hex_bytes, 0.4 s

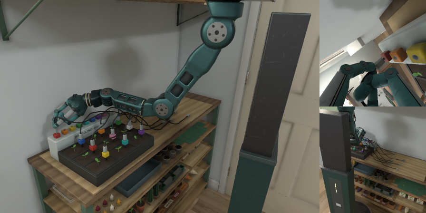R -419 462 822, -64 55 -54, 77 46 -44, 9, tips 0 -3 148, -18 -11 99, -13 7 151. Base. Camera 1476, 1 41 91, 100 -3 0

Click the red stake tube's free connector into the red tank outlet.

871838858800800800DFD800800800800800800800800800800800800
